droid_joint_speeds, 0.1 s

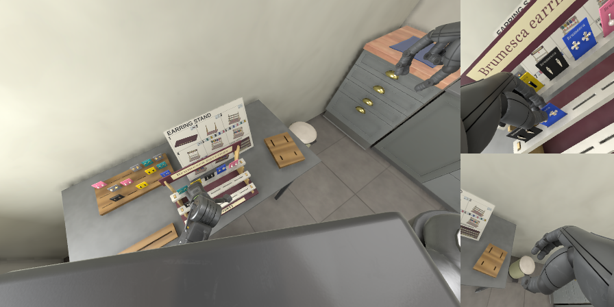R joints 75 105 -42 126 98 -81 26, 359 -401 1371, 0 0 -100, 100 0 0, 36, tips 13 15 104, 20 63 105, 5 63 105, -9 34 56, -18 32 50. L joints -21 1 -35 117 -45 -74 59, 333 71 928, 7 1 -100, -91 -41 -7, 0, tips 13 -33 104, 20 -43 105, 6 -44 105, -8 -35 48, -18 -34 44. Torso joints 921. Base. Camera 118 -12 1575, 51 -7 -86, -14 -99 0

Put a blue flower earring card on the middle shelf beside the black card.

[0.00, -0.01, 0.01, 0.00, 0.00, -0.01, 0.01, 0.55, 0.000, 0.000, 0.000, 0.000, 0.000, 0.000, 0.000, 0.000, 0.000, 0.000, 0.000, 0.000, 0.000, 0.000, 0.000, 0.01, -0.05, 0.01, -0.09, -0.11, -0.01, 0.09, 1.00, 0.000, 0.000, 0.000, 0.000, 0.000, 0.000, 0.000, 0.000, 0.000, 0.000, 0.000, 0.000, 0.000, 0.000, 0.000, 0.000, 0.000, 0.000, 0.00]
